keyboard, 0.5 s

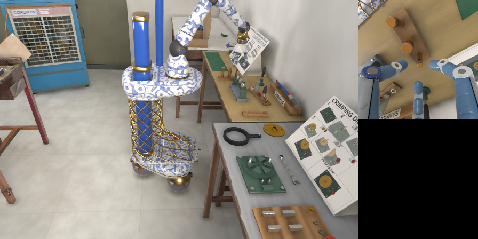R 441 651 1653, 0 100 -1, 86 0 51, 45, tips 0 -31 146, 27 15 146, -26 15 147. Base. Camera 1572, 2 57 82, 100 -4 0

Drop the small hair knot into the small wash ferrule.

> d2 f8 w1 x3 thumb 0 1 0 index -2 -1 0 middle 3 -2 0
